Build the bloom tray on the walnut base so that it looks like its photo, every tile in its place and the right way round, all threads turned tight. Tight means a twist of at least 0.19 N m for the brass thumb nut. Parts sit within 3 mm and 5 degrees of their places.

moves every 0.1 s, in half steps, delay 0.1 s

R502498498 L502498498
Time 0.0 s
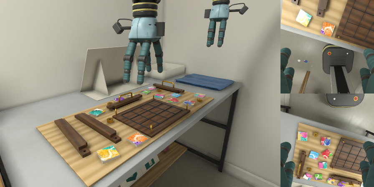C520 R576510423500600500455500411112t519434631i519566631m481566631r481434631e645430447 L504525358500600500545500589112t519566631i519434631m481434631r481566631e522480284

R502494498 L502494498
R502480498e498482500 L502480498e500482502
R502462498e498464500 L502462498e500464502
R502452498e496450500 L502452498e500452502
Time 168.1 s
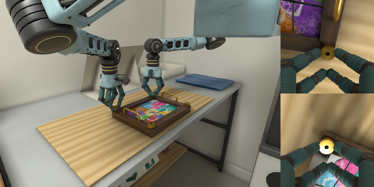C520 R515569440500600500591500459018t518483630i519516630m481506627r481495627e589506459 L472569404500600500437500422018t519517631i519483631m481493627r481506627e457495331

R486500516500630500500 L519500508500632500500
R490500519500632500500t500513495i500477490m500491495r500509495 L522500505500634500500
R493500521500632500500t500512496i500479491m500492496r500508496 L524500503500636500500
R497500522500632500500t500511496m500493496r500507496 L523500497500636500500
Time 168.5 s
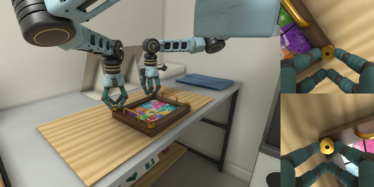C520 R512569443500600500527500404018t518483630i519517631m481506627r481495627e588511455 L475569405500600500400500500018t519517631i519483631m481493627r481506627e457492335

R503502523500632500500i500480492m500494497r500506497 L523500493500636502500
R508502521502632500500t500510497 L521500488500634500500t500490496m500505498
R512500520502632500500i500481492 L518500486500634500500e493478505
R514500518502632500500m500494498r500506497 L514500482500634500500e492476501
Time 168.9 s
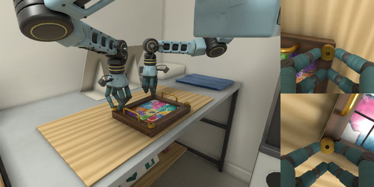C520 R512569447500600500449500414018t518483630i519517631m481506627r481494627e589515451 L479569404500600500432500573018t519518630i519484631m481493627r481506627e456489336

R516502514500618500500t500507497i500485494m500496498r500504498 L510500483500620500500t500492497i500513495m500504498
R507502505500540500500t500503499i500495498m500498499r500501499 L505500493500542500500t500497499i500504498m500501499r500499499
R497502494500452500500t500499500i500501500m500501500r500499500 L499500508500452500500t500501500i500499500m500499500r500501500
R489500487502386500500t500497500i500503500m500503500r500497500 L492500515500388500500t500503500i500497500m500497500r500503500
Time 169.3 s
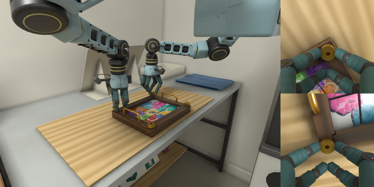C520 R514569448500600500423500436020t518482630i519519631m481507627r481493627e590517449 L480569402500600500461500592020t519519631i519483631m481492627r481507627e455487335

R490500481502362500500t500497500i500503500m500503500r500497500 L488500517500364500500i500497500m500497500r500503500
R495498477500356500500 L484500512500358500500
R497498475500356500500t500501500 L483500508502356500500t500499500e506516499
R503498476500358500500t500501500m500505501r500495501 L479498504502356500500t500499500m500495502r500506502
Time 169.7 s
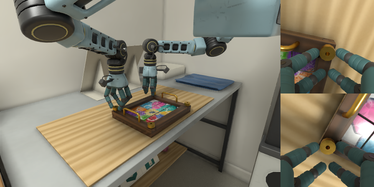C520 R512569445500600500486500401026t518480630i519521631m481510627r481491627e589513453 L477569405500600499410500543025t519521630i519480631m481490627r481509627e456490336

R507498477500358500500t500500501m500507502r500492502 L478500499502356500500i500499500m500493503r500509503
R513498479500358500500m500508503r500491503 L478498495500358500500
R516498482498358500500t500499500m500506502 L481500490500358500500m500495501
R520498486500358500500m500505502r500496502 L484498486500358500500t500501500m500496501r500504501
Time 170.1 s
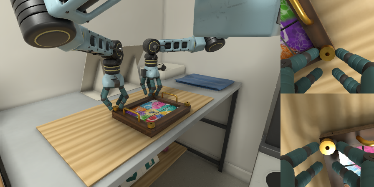C520 R513569441500600500574500433025t518480631i519521631m481517630r481482630e588507458 L473569405500600500414500449025t519520631i519479631m481483630r481517630e457494333

R519500490500374500500t500505500i500495500m500498501r500503501 L488500484500374500500t500496500i500504500m500502501r500498501
R509500495500454500500t500504500 L497500494500452500500m500502501
R494500501498544500500t500499500i500495500 L505500505500544500500i500504501m500503501
R485500506498612500500t500504498i500494498m500495498r500505498e493530477 L515500512500612500500t500498499i500505499m500504499r500496499
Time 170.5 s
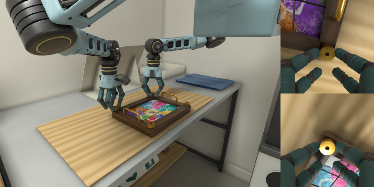C520 R515569440500600500594500465022t518481631i519519632m481516631r481485631e589505460 L472569404500600500439500421021t519518631i519481631m481484631r481516631e458495331

R484500512500636500500t500512495i500483493m500485493r500515493 L519498512500638500500t500490496i500517493m500515494r500485494
R486500516500644500500t500518492i500474487m500477488r500523488 L523498509500642500500t500483493i500526487m500524488r500476488e493476523
R490498519500644500500t500517493m500481490 L524498503500644500500m500520489r500480489
R494498519500644500500i500474488m500487494r500513493 L525498497500644500500i500524489m500513493r500487493
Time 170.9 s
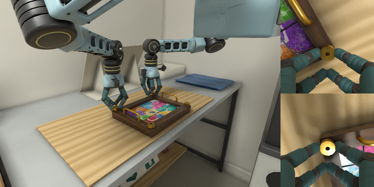C520 R513569442500600500547500412018t518483630i519518631m481506626r481495627e588509456 L475569405500600500402500482017t519517630i519483630m481494627r481506627e457493334

R500498520502642500500t500516494i500475488 L525498493500642500500t499485494i500522490m500511494r500489494
R504498521502642500500t500515495m500488494r500512494 L521498488500642500500t499485495i500521491m500510495r500490495
R508498519502642500500i500476489 L520498484500642500500t500486495i500520491
R514498518500642500500t500514495m500489495r500511495 L516498482500642500500i500520492m500509496r500491496
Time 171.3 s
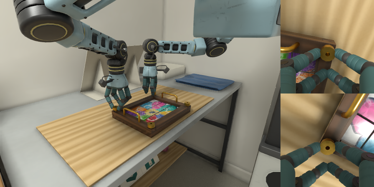C520 R513569447500600500453500412018t518483630i519518631m481506627r481495627e589515451 L478569404500600500430500571017t519517630i519483630m481494627r481506627e456489335

R514498514500628500500t500511496i500482493m500492496r500508496 L512498481500626500500t500490496i500515494m500507497r500493497
R505498505500548500500t500504499i500494498m500497499r500503499 L505498493500546500500t500497499i500505498m500502499r500498499
R495498495502456500500t500499500i500501500m500501500r500499500 L499498506500456500500t499501500i500499500m500499500r500501500e503504506
R487498488502388500500t500497500i500503500m500503500r500497500 L494498515500388500500t500503500i500497500m500497500r500503500
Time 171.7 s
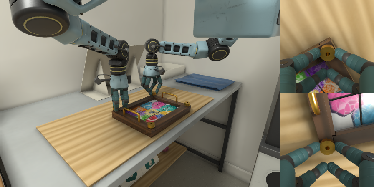C520 R514569448500600499419500441020t518482631i519518631m481506627r481494627e591518448 L480569402500600500467500595019t519518630i519483631m481494627r481506627e455487335

R488500482500362500500i500503500 L488498517500364500500t500503500
R495498477500358500500 L482500512500358500500
R499498476500356500500t500501500 L481500508500358500500
R505498476500358500500m500502500r500498500 L479500504500356500500t500499500m500494501r500506501e505514495
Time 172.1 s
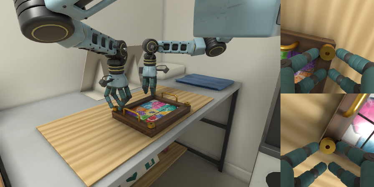C520 R512569445500600500497500400025t518480630i519521631m481509627r481491627e588512454 L477569405500600500406500533025t519521631i519480631m481491627r481509627e457491335

R507500477500358500500t500500501i500499500m500508502r500492502 L480498500500356500500m500491502r500509502
R513500479498358500500t500499500m500509503r500490503 L479498493500356500500t500500501i500499500m500491503r500509503
R516498482498358500500t500499500 L481498490502358500500
R520498486500358500500m500505502 L484500486502358500500m500496501r500504501
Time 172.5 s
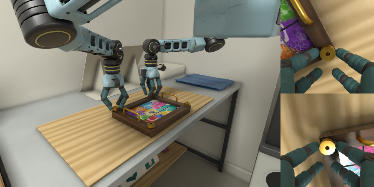C520 R513569441500600500574500433024t518480631i519521631m481517630r481483630e588507458 L473569405500600500414500449025t519521631i519479631m481482630r481518630e457494333

R519498490500374500500t500504500i500495500m500499501r500502501 L488500484500374502500t500495500i500504500m500502501r500497501
R509500495500452500500 L497500494500454500500t500494500r500497501
R496498502500544500500t500499500i500498500m500499501r500500501 L505500505500544500500
R485500506500612500500t500507498i500488496m500491497r500509497 L515500512500612500500t500496498i500505498m500504498r500496498e495482522
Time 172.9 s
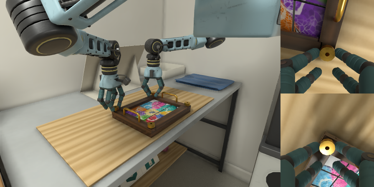C520 R515569440500600500596500472022t518481631i519519632m481516631r481484631e589504460 L472569403500600500445500417021t519518632i519481631m481483631r481516631e458496330

R484500512500638500500t500515494i500477490m500480491r500519491 L519500512500636500500t500489495i500516494m500514494r500486494
R486500516500642500500t500519492i500472486m500475487r500525487 L523498509500642500500t500484493i500523490m500519491r500480490
R490498519500642500500t500515493i500475487m500484491r500516491e499532472 L524498505500644500500t500486494i500520491m500515493r500485493
R496498520500642500500t500515494i500474488m500487494r500512494 L524498499500644500500t500486495i500520492m500509496r500492496
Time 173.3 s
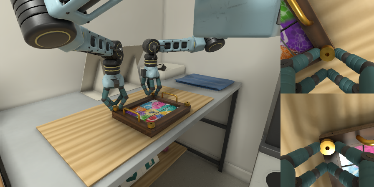C520 R512569443500600500537500407017t518484630i519517631m481505626r481494626e588510456 L475569405500600500400500492018t519517631i519483630m481494627r481506627e457492334

R499498522500644500500t500514495i500476489m500489495r500511495 L525498495500644500500i500519493m500507497r500493497
R503498523502644500500m500490495r500510495 L523498489500642500500t500487495i500518493r500494497
R508498521502642500500t500513495i500478490m500491495r500510495 L520498484500642500500m500506497
R514498518502642500500t500512496i500479491m500492496r500509496 L516498482500642500500t499488496i500517494m500505498r500495498e492478501
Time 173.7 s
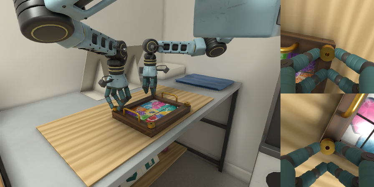C520 R513569447500600499453500412017t518484630i519517631m481505627r481494627e589515451 L478569404500600500430500571018t519517631i519483631m481494627r481506627e456490335

R514498514502626500500t500509497i500484494m500494497r500506497 L512498481500626500500t499491497i500513495m500504498r500496498e492476501
R507498507502550500500t500503499i500494498m500498499r500502499 L507498493500546500500t500497499i500504498m500501499r500499499
R496498498502462500500t500499500i500501500m500501500r500499500 L501498506500456500500t501501500i500499500m500499500r500501500
R489498489500398500500t500497500i500503500m500503500r500497500 L494498515500388500500t501503500i500497500m500497500r500503500
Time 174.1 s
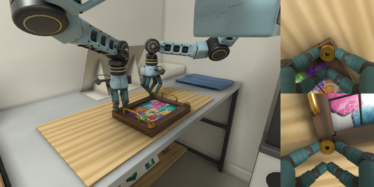C520 R514569448500600500422500437020t518482630i519518631m481507627r481493627e590517449 L480569403500600500461500592020t519518631i519482631m481493627r481507627e455487335

R490500485500372500500i500503500m500503500r500497500 L488498515500362500500t500503500i500497500m500497500r500503500
R492500481500368500500 L482500512500356500500
R497498477500368500500 L481500508500356500500
R501498478500368500500t500501500i500499500m500505501r500495501 L479498504500358500500i500501500m500496501r500504501e505514495
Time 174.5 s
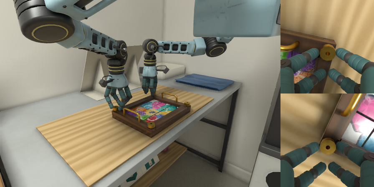C520 R512569445500600500488500401025t518480630i519521631m481509627r481490627e588512453 L477569405500600500405500533026t519521631i519479631m481490627r481510627e457491335

R505498478500368500500t500500501m500508502r500492502 L478498499500358500500t500499500i500501500m500493502r500507502e503512492
R511498479498368500500m500509503r500492503 L479500493500358500500i500500501m500492503r500508503
R514498482498368500500t500499500r500494502 L481500490500356500500m500493503r500507503
R518498484500368500500m500504502r500496502 L484498486500356502500t499500500i500499500m500495502r500505502
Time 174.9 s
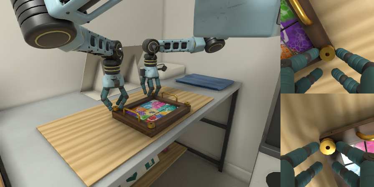C520 R513569442500600500563500423024t518480631i519520631m481517630r481483630e588508457 L473569405501600500414500449025t519520631i519479631m481483630r481517630e457494333

R518498486500376500500i500501500m500503501r500497501 L486498484500366502500r500504501
R513500491500412500500 L491500487500406500500t500501500m500498501
L497500492502452500500
hold
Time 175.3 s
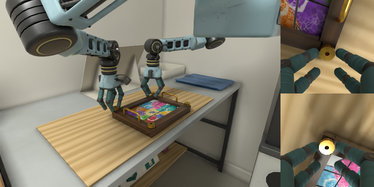C520 R515569440500600500595500470026t518479631i519521631m481520631r481480631e589505460 L471569403500600500460500408026t519521631i519479631m481480631r481520631e458496329

Rm500501500r500499500
R502498500500500500500
hold
R502498498
R500498498500508500500t500504500i500495500m500496500r500504500 L502498500500508500500t500495500i500504500m500505500r500496500
R496500502500544500500 L505498507500548500500
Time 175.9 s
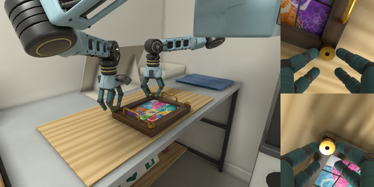C520 R515569440500600500596500471026t518480631i519521631m481521631r481479631e589505460 L471569403500600500461500408026t519521631i519479631m481479631r481521631e458496329

R489500505500586500500t500504500i500495500m500496500 L511498511500594500500t500495500i500504500m500505500
R487500509500618500500t500503499i500494498m500496499r500504499 L516498514500626502500t500497499i500504499m500505498r500497499e495480528
R486500513500630500500t500511496i500483493m500485494r500515494 L521498513500638502500t500490496i500516494m500515494r500486495
R490500517500632500500t500517492i500473486m500476488r500524488 L523498509500642500500t500483493i500525489m500523489r500478490
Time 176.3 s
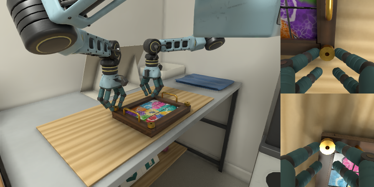C520 R513569441500600500569500428020t518482631i519518631m481516630r481484630e588508457 L473569405500600500418500442020t519518631i519481631m481486630r481516630e457494333

R494498517500632500500 L524498505498644500500t500484493i500523490m500518491
R498498518502632500500t500517494i500473488m500487494r500513494 L524498499500644500500i500522491m500511495r500489495
R502498518502632500500t500515494i500475489m500489495r500511495 L525498495500642500500t499486495i500519492m500508496r500492496
R506498519502632500500e507528473 L521498488500642500500t499487496i500518493m500506497r500493497
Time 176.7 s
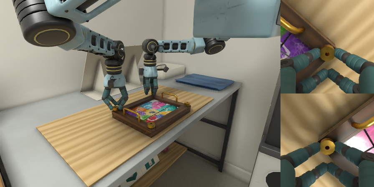C520 R512569444500600499506499400017t518484630i519517631m481506626r481495626e588511455 L476569405500600500401500514017t519517631i519483631m481496627r481507627e457492335

R510498517500632500500t500514495i500477490m500490496r500509496 L520498486500642500500t500488496i500517494r500494498
R514498516500632500500i500479491m500492496r500508496 L516498482500642500500t500488496i500516494m500505498r500495498e492474503
R515498512502616500500t500510497i500484494m500494497r500506497 L512498481500626500500t500492497i500512496m500503499r500496499
R506498503502540500500t500503499i500494498m500498499r500502499 L507498493500548500500t500497499i500504498m500501499r500499499
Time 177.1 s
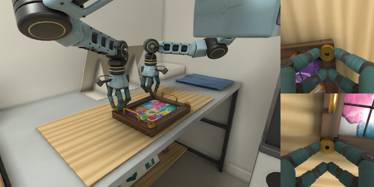C520 R514569448500600499426500433018t518483630i519517631m481506627r481494627e590517449 L479569403500600500455500589018t519517631i519482631m481495627r481507628e455487335

R495498493502452500500t500499500i500501500m500501500r500499500 L500498504500456500500t500501500i500499500m500499500r500501500
R489498487500388500500t500497500i500503500m500503500r500497500 L494498513500388500500t500503500i500497500m500497500r500503500
R490500481500362500500i500503500m500503500 L488500515500362500500t500504500i500497500m500497500r500503500
R495500477500356500500 L482500512500356500500
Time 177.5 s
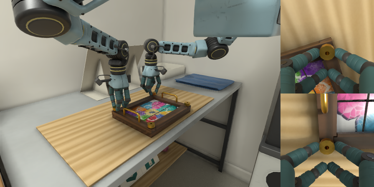C520 R513569447500600500446500416023t518480631i519519631m481508627r481492627e589514452 L479569404500600500436500577023t519520631i519480631m481493627r481509628e456489335

R499498476500356500500r500499500 L481500510500358500500e506516501
R503498476500358500500m500502500r500498500 L479498504500358500500t500499500i500501500m500494501r500504501
R507498477500358500500m500507502r500493502 L478498499500358500500t500499500i500501500m500491502r500507502
R513500479498358500500m500509503r500491503 L479498493500356500500m500491503r500508503
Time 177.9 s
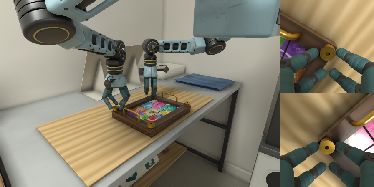C520 R512569443500600501519501402025t518480631i519521631m481510627r481491627e588511455 L476569406500600500401500512026t519522631i519479631m481490628r481512628e457492335

R516498482498358500500 L481500490500356500500m500493502
R520498486500358500500m500505502r500494502 L484498486500358502500i500499500m500495502r500504501
R519498490500374500500t501504501i500495500m500498502r500501502 L488500484500374502500t500495500i500505500m500502501r500497501
R509500495500454500500t501504500m500497501 L497500494500454500500
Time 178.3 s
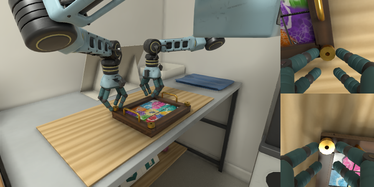C520 R514569440500600500587500450025t518480631i519521631m481518630r481482630e588506459 L472569404500600500427500432025t519521631i519480631m481481630r481519631e457495332

R496500502500544500500t501500500i500497500m500499500r500501501 L505500505500544500500t500498500e497488512
R485500508500612500500t500507497i500488496m500490496r500509496 L515500512500612500500t500496498i500507498m500505498r500495498
R484500514500636500500t500514494i500478490m500481491r500519491 L519500512500636500500t500489495i500517493m500515494r500485493
R486500516500642500500t500517493i500475488m500478489r500522489 L521500509500642500500t500483493i500525488m500521489r500479489
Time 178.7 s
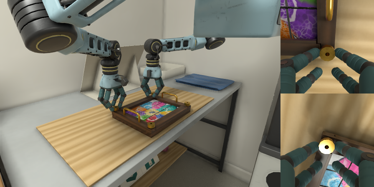C520 R514569441500600500580500439019t519482631i519518631m481512630r481487630e588507458 L473569405500600499419500442020t519518631i519482631m481486630r481514630e457494333

R490498519500644500500t500514495i500477489m500486493r500514493 L524498505500644500500t500485494i500522490m500516492r500484492
R496498520500644500500t500515495i500476489 L524498499500644500500t499484494i500523490m500511495
R500498520500642500500t500514495i500477490r500510495 L525498495500644500500t499485495i500522491m500510496r500491496
R504498521500642500500i500478490m500490495e507530471 L521498488500642500500m500509496
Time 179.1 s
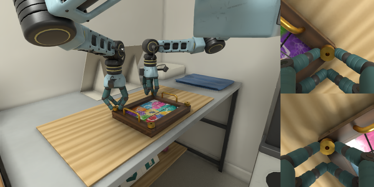C520 R512569444500600499505499400017t519483630i519517631m481505627r481494627e588512454 L476570405500600500403500525018t519517630i519483631m481494627r481506626e456491335

R508498519502642500500t500512495i500479491m500491496r500508496 L520498486500642500500t500486495i500521491
R514498518502642500500t500512496i500480492m500492497r500507497 L516498482500642500500t500487496i500520492m500507497r500492497
R514498514502628500500t500509497i500485494m500494498r500505498 L512498481500626500500t500491497i500514495m500505498r500495498e492476501
R507498505500548500500t500503499i500495498m500498499r500502499 L507498493500548500500t500497499i500505498m500502499r500498499
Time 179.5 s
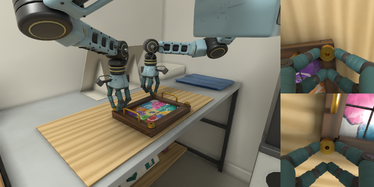C520 R513569448500600500428500431018t519483630i519517631m481505627r481494627e591517449 L479570403499600500455500589018t519517631i519483631m481494627r481506627e455488335

R495498495500456500500t500499500i500501500m500501500r500499500 L499498506500456500500t500501500i500499500m500499500r500501500
R489498487500388500500t500497500i500503500m500503500r500497500 L494498515500388498500t500503500i500497500m500497500r500503500
R488498480502362500500 L488498517500362500500t500503500i500497500m500497500r500503500
R495500477500358500500 L482500512500358500500
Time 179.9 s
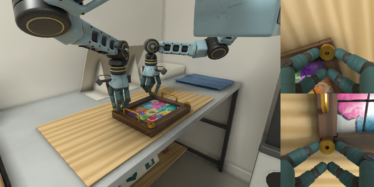C520 R513569447500600500446500416024t519480631i519520631m481507628r481491627e589514452 L479569404500600500436500577023t519520631i519480631m481492628r481508627e456489336

R499500476500358500500i500501500m500501500 L481500508500358500500t500500499
R505498476500358500500m500508502r500494502 L479500504500358500500t500499500m500494502r500507502e505516495
R507498477500356500500m500510503r500491503 L478498499500356500500t500500501m500491502r500509502e503514490
R513498479500358500500 L479498493500356500500t500501501m500491503r500509503e502514486
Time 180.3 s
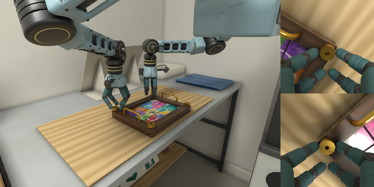C520 R512569443500600500529500404025t519480631i519521631m481512628r481488628e588510456 L475569406500600500400500501025t519520631i519479631m481488629r481512628e457492335

R516498482498358500500 L481498490500356502500e504516484
R520498486498358500500m500504501r500496501 L484500486502358502500m500496501e505518478
R519500490500372500500t500504501i500495500m500498501r500503501 L488500484500374502500t500494500i500505500m500503501r500497501e504514480
R509500495500454500500t500499501r500503501 L497500494500454500500
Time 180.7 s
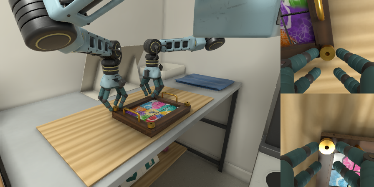C520 R515569440500600500591500460025t519480631i519521631m481519631r481481630e589505460 L472569404500600500434499425026t519521631i519479631m481481631r481519631e458495331

R494500501500546500500i500495500 L505498505500544500500t500497499i500505500
R485500506498612500500t500505498i500493498m500494498r500505498 L515500512500612500500t500495498i500506498m500505498r500495498
R484500512500636500500t500512495i500484493m500485493r500514493 L521500513500636500500t500488495i500516494m500514494r500486494
R486498516500642500500t500517493i500476488m500479489r500521489 L523498509500642500500t500484494i500522490m500519491r500481491
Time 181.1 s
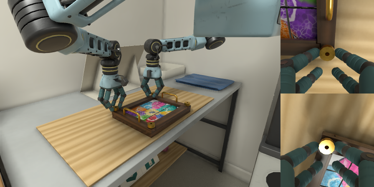C520 R514569440500600500585500448022t519480631i519518632m481515631r481485631e588506459 L472569404500600499425499434021t519519631i519481632m481485631r481515631e457495332

R490498519500644500500m500484492r500517492 L524498505500644500500t500486495i500519492m500513494r500486494
R496498520500644500500i500476488m500488494 L524498499500644500500i500518493r500493497
R499498522502642500500t500515495 L525498495500644500500t500488496i500516494m500505498r500495498e492476513
R506498521502642500500i500476489 L523498489500642500500t500489496i500515494m500504498r500496498
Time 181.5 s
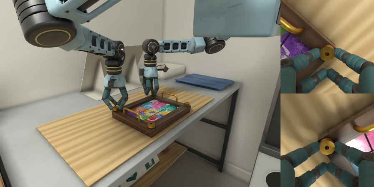C520 R512570444500600499505499400018t519483630i519517631m481506627r481494627e588512454 L476570405499600500403500525018t519517631i519483631m481494627r481506627e457491335

R510498519502642500500 L520498484500642500500t499490497i500514495m500503499r500497499
R514498518500642500500i500478490m500490495r500510495 L516498480498642500500i500513495m500502499
R516498514500628500500t500511496i500483493m500493496r500508496e510528469 L512498481498626500500t500493497i500510496r500498499
R507498505500550500500t500504499i500494498m500497499r500503499 L505498493498546500500t500497499i500503499m500501500r500499500
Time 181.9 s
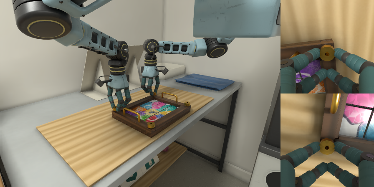C520 R513570447500600500435500424018t519483630i519517631m481506627r481494627e590515451 L479570403499600500446500584018t519517631i519483631m481493628r481506628e455488336

R496498496500462500500t500499500i500501500m500501500r500499500 L499498506500456500500t501501500i500499500m500499500r500501500
R489498487502398500500t500497500i500503500m500503500r500497500 L492498513500388500500t500503500i500497500m500497500r500503500
R490498483502374500500t500497500r500497500 L488498515500364500500t500503500i500497500m500496500r500504500
R494498479500368500500 L484498512500358500500m500497500r500503500e506516501
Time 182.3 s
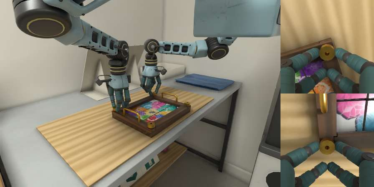C520 R513570447500600500442500418023t519480631i519519631m481508627r481492627e589514451 L479569404500600500436500577024t519520631i519480631m481491628r481508628e456490336

R496498479500368500500t500500499 L481500510502358500500i500499500m500495501r500505501
R501498478500368500500t500501500m500504501r500496501 L479498506502356500500i500501500m500493502r500507502
R505498478500368500500m500508502r500493502 L478500499500356500500i500501500m500492502r500508502
R509498479500368500500t500500501m500509503r500491503 L479498493500356500500m500493502r500507502
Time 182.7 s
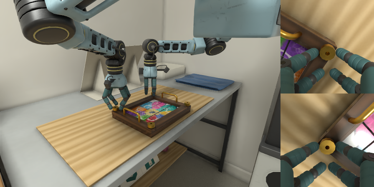C520 R512569443500600500519500402024t519480630i519520631m481510627r481489628e588510455 L475569406500600500400500501026t519521631i519479631m481485629r481514629e457493334

R512500481500368500500m500508503 L481500488500358500500
R516500484500368500500r500495502 L484498486500358502500m500497501r500503501
R518500486500376500500t500499500 L486498484500366502500r500502501e502512480
R515498492500412500500m500502501r500498501 L491500487500406500500
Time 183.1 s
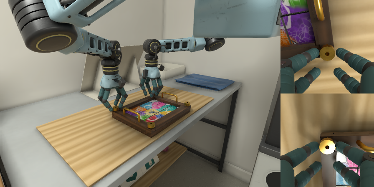C520 R514570440499600500584501445025t519480631i519520631m481519630r481481630e588506459 L472569404500600499434500425025t519521631i519479631m481480631r481520631e458496331

Rr500498500 L497500492500452500500
hold
Rm500501500r500499500
hold
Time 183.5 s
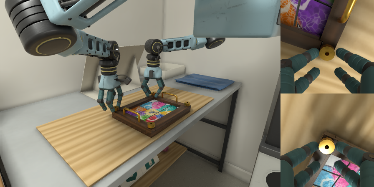C520 R515570440499600500596501471026t519479631i519520631m481520631r481479631e589505460 L471569403500600499461500408025t519521631i519479631m481480631r481521631e458496330

R500498500500508500500t500505500i500495500m500495500r500504500 L502498500502508500500t499495500i500505500m500504500r500495500
R494498503500544500500 L505498507502548500500
R489500507500586498500t500505500r500504500 L511498511500594500500t500495500m500504500r500495500
R487500511500618498500t500504499i500493498m500495499r500505499 L516500514500626502500t500496499i500507498m500505499r500494498
